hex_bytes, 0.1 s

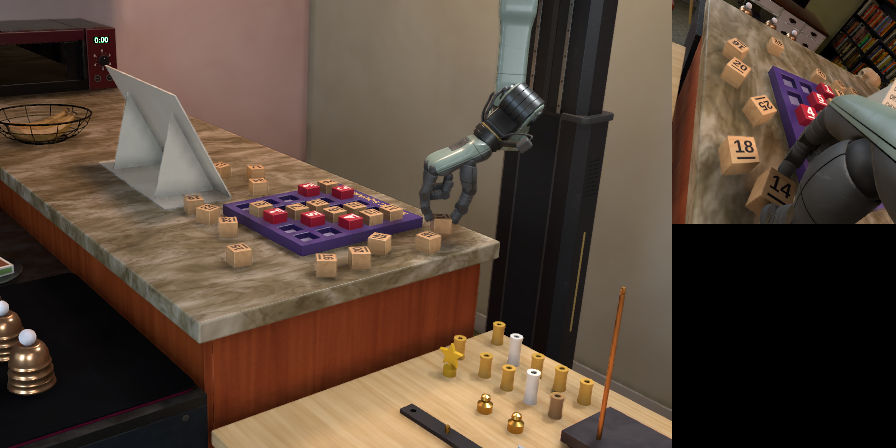R 231 528 1571, -9 100 -1, -99 -9 -8, 17, tips 20 31 148, 20 82 150, 8 52 83, -13 49 74. Base. Camera 585, 1 33 94, 100 -4 0

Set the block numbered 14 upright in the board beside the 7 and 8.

800800800800800800FB88008008008008008008007FD7EF80080D7F4800800800
